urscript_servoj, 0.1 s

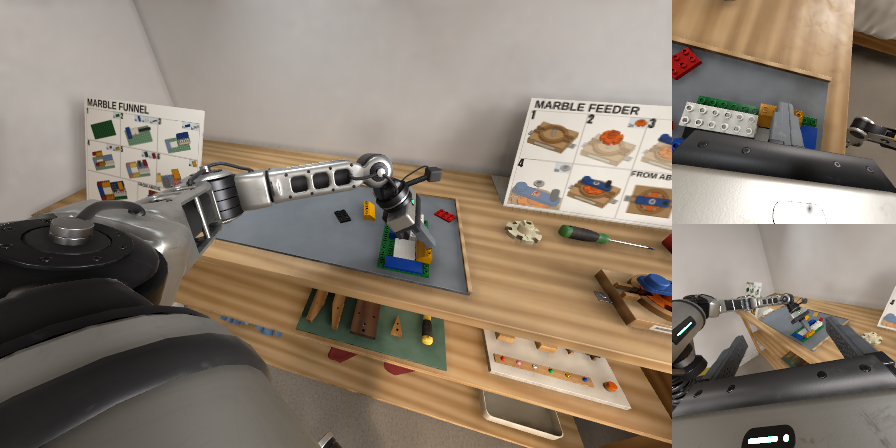R joints 26 41 18 116 -58 85 -32, 368 -213 1134, 18 98 -9, 98 -18 2, 110. L joints 55 51 -59 92 -89 57 -34, 531 174 856, 31 -59 -75, -89 -46 -1, 0. Torso joints 356. Base. Head 43 40. Camera 99 56 1239, 56 52 -64, 68 -74 0
servoj([0.4559, 0.7129, 0.3202, 2.0186, -1.0077, 1.4866, -0.5639]) # right
rq_move(0) # right
servoj([0.9617, 0.8956, -1.0341, 1.6037, -1.5533, 0.9868, -0.6015]) # left
rq_move(255) # left
set_torso([0.356])
set_base([0.000, 0.000, 0.0000])
set_head([0.7439, 0.7008])

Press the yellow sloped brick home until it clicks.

servoj([0.4700, 0.7150, 0.3058, 2.0114, -1.0120, 1.4832, -0.5601]) # right
servoj([0.9458, 0.8796, -1.0634, 1.5697, -1.5688, 1.0060, -0.6146]) # left
rq_move(254) # left
set_torso([0.354])
set_base([0.000, 0.000, 0.0006])
set_head([0.7417, 0.7003])
